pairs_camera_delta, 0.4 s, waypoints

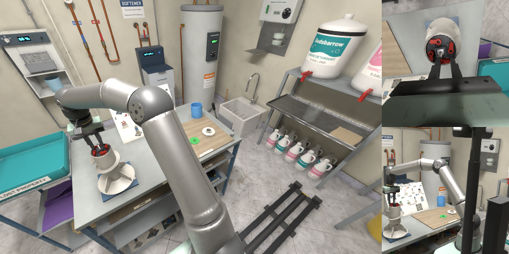R -407 75 656, 0 76 65, -87 33 -38, 24. Base. Camera 736, 0 -76 -65

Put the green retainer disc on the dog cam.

position x=+0 y=+1 z=+1 grip=+15
